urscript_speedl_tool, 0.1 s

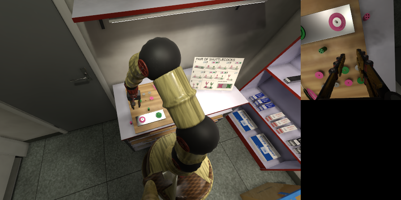R -112 815 443, 1 100 -1, -99 1 -11, 34. Camera 901, 0 85 52, 100 0 0

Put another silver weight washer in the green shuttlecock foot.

speedl(in_tool([-0.160, 0.062, 0.023, 0.00, 0.00, 0.00]), a=5)
rq_move(189)
